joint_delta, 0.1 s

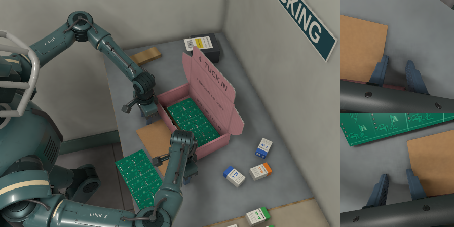R joints 90 36 -102 92 88 -81 50, 494 -174 764, 0 -6 -100, -11 99 -6, 35. L joints 98 27 -112 95 95 -74 72, 464 111 763, -1 5 -100, -11 99 5, 34. Torso joints 262. Base. Camera 257 -652 1821, 23 56 -80, 92 -39 -1

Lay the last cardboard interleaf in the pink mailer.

R498491501498500499506501 L496489502492501499503501 B500500500
